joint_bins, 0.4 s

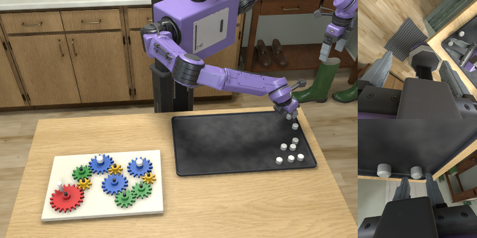R joints 101 20 65 85 -43 -48 154, 539 55 906, 4 56 -83, -100 7 0, 33. L joints 147 20 30 78 -3 -96 53, 556 211 1125, 0 0 -100, 0 -100 0, 94. Torso joints 732. Base. Camera 1094 -1007 1912, -55 48 -68, 66 75 -1

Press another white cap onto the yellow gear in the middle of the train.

126 127 127 127 127 130 126 89 128 128 128 128 128 128 128 255 128 128 128 128
